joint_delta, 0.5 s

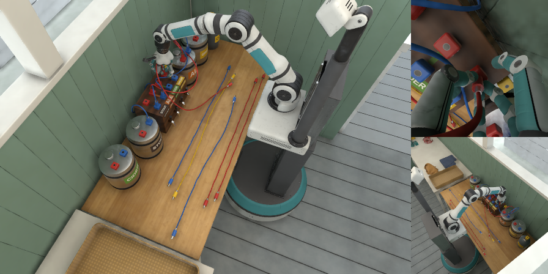R joints 1 40 79 2 56 90, 715 -4 208, 10 2 -100, -3 -100 -2, 9, tips 0 -17 145, 42 -14 149, 6 8 146, -6 8 145, -39 -13 148. Torso joints 667. Base. Camera 66 958 1395, 20 -47 -86, -92 -38 0

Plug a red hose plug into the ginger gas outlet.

R499498500500505501506t500518485i495502497m491489487r508489487l502501499 B500500500
